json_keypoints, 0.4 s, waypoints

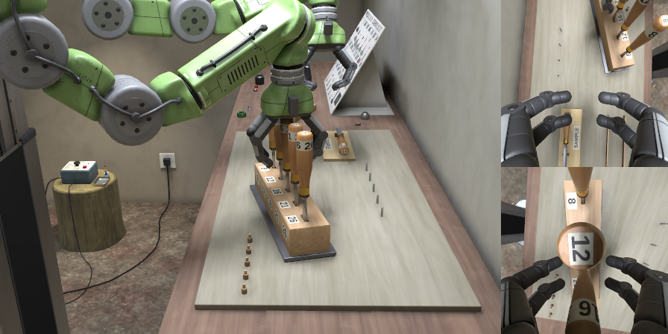R 463 31 135, -1 5 -100, 97 25 0, 60, tips 18 -38 139, 18 38 139, -18 38 139, -18 -38 139. L 546 271 200, 1 -34 -94, -100 -3 0, 35, tips 18 25 131, 18 -25 131, -18 -25 131, -18 26 131. Base. Camera 472 -993 535, -7 92 -38, 100 6 -3
{"right": {"points": [464.9, 25.1, 254.9, 424.8, 20.9, 135.0, 502.0, 40.7, 135.0], "thumb": [18.4, -37.8, 139.0], "index": [18.4, 37.9, 138.6], "middle": [-18.4, 38.1, 138.5], "ring": [-18.4, -38.2, 138.7]}, "left": {"points": [545.0, 311.9, 312.8, 518.7, 270.1, 200.0, 573.2, 271.8, 199.9], "thumb": [18.4, 25.4, 130.7], "index": [18.4, -25.2, 131.0], "middle": [-18.4, -25.1, 130.5], "ring": [-18.4, 25.6, 130.8]}, "base": [0.0, 0.0, 0.000]}

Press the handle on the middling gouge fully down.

{"right": {"points": [467.0, 23.3, 254.9, 427.3, 19.1, 135.0, 503.8, 38.7, 135.0], "index": [18.4, 37.8, 138.7], "middle": [-18.4, 38.0, 138.6], "ring": [-18.4, -38.1, 138.8]}, "left": {"points": [544.7, 311.1, 313.4, 518.9, 269.5, 200.6, 572.6, 271.2, 200.5], "thumb": [18.4, 24.7, 130.9], "index": [18.4, -24.6, 130.3], "middle": [-18.4, -25.3, 130.2], "ring": [-18.4, 25.2, 130.1]}, "base": [-0.5, -0.5, 0.000]}
